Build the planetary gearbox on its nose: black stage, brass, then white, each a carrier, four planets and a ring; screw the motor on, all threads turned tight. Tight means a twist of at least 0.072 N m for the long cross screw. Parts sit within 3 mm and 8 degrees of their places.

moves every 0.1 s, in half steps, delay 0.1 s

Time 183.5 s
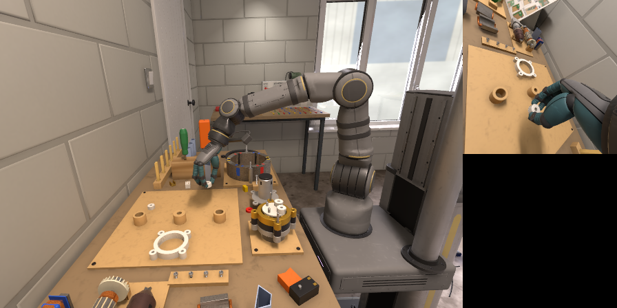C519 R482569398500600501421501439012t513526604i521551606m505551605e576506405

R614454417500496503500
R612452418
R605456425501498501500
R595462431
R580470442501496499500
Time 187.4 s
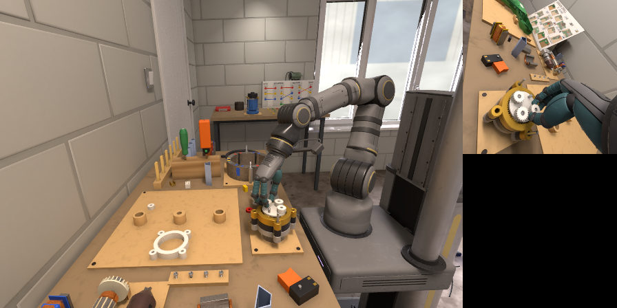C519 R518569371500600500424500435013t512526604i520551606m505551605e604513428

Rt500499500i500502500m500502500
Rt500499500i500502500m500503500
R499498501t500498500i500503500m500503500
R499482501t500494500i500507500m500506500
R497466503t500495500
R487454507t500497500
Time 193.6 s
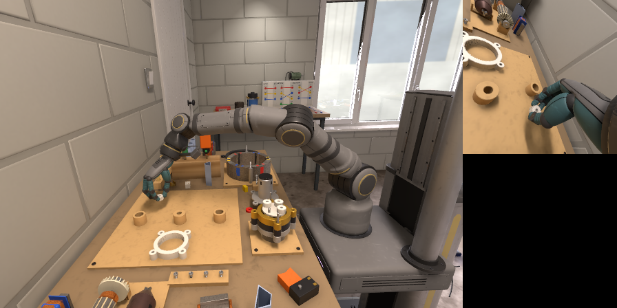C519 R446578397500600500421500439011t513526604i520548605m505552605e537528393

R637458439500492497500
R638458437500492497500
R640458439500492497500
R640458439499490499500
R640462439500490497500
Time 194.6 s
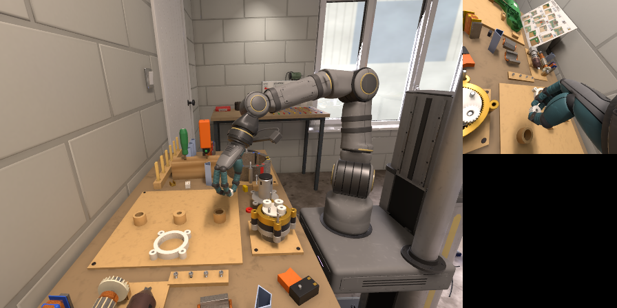C519 R498562373500600500428500430011t513526604i520548605m505552605e586507419

R599466457500494500500
R582476465
R563496471
R548518478500498500500
R530534486
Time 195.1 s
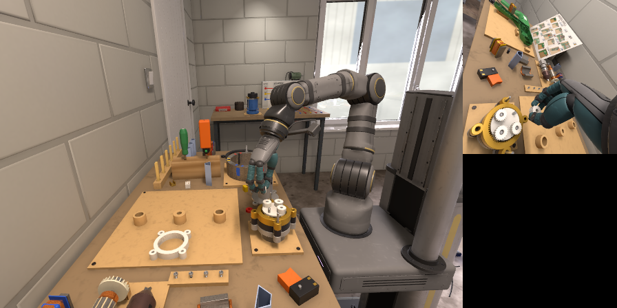C519 R516557366500600500430500428011t512526604i520548605m505552605e598511428

R516538494500498500500
R506530497
Ri499495499
hold
R499502501
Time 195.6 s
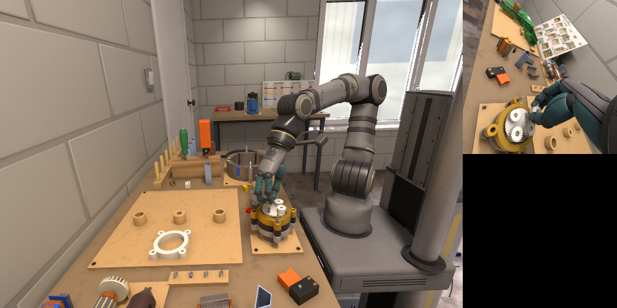C519 R519563364500600500431500428010t512527604i520546605m505553605e600512429

hold
hold
hold
hold
R496500501t500512496i499498499m500491496
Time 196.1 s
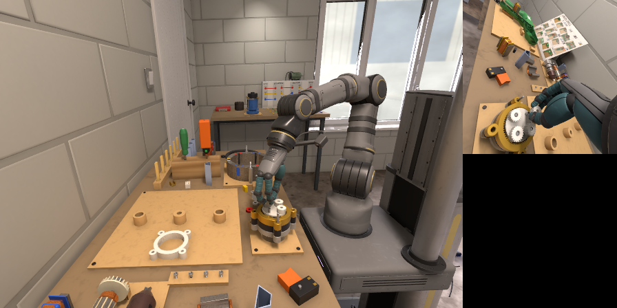C519 R519563364500600500431500428010t512527604i520546605m505553605e600512429

hold
hold
hold
hold
R501504499
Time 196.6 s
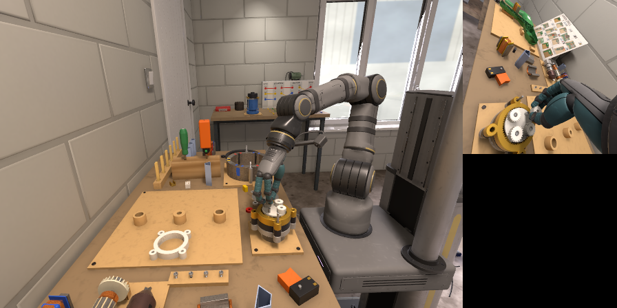C519 R519563364500600500431500428010t512527604i519546605m505553605e599512429

R504508496
R504512496
R504514496
R501516499
R500518500
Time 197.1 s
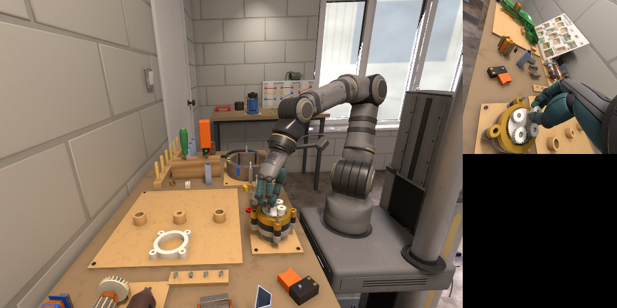C519 R519565364500600500431500428009t512527604i519546605m505553605e600512429

R499520501
R499522501
R499516501
hold
hold
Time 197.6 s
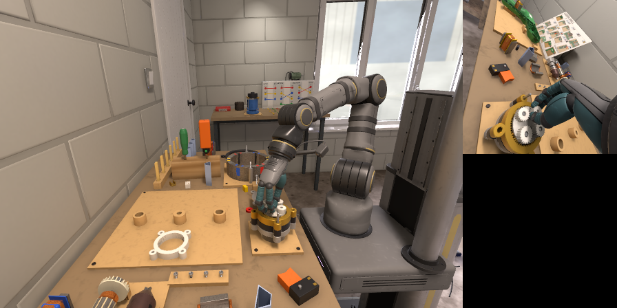C519 R520569364500600500431500428009t512528604i519546605m505553605e599512429

hold
R499502501t500508498i500499500m500492497
Rt500503499i500499500m500497499
Rt500499500i500501500m500501500
Rt500499500i500502500m500501500
Rt500498500i500503500m500502500
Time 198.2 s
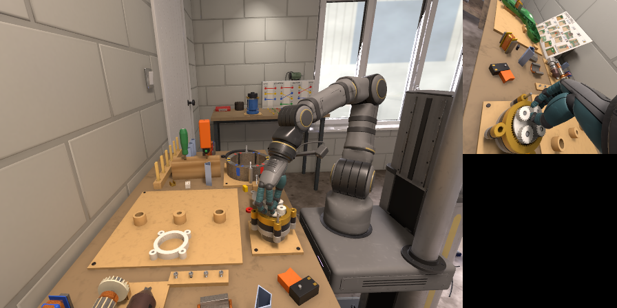C519 R520569364500600500431500428012t511526604i520546605m505555606e599512429

R499498501t500498500i500503500m500502500
R499484501t500494500i500508500m500505499
R497468500t501489500i500515500m500510499
R486456499500504500500t501490500i500515500
R475456499500510500500m501505500
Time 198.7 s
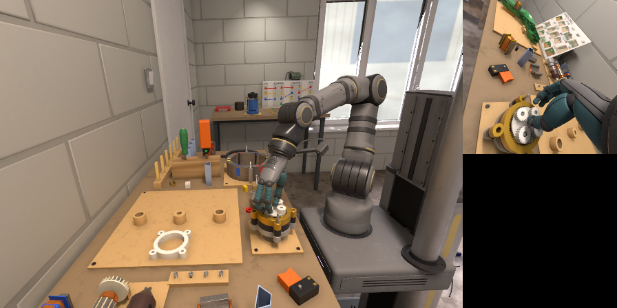C519 R519567364500600500431500428029t512518604i520558605m505563605e599512429

R456470497500516500500i500505500
R442488496500522500500
R420504495500530500500
R400516492500536500500
R380524491500544500500
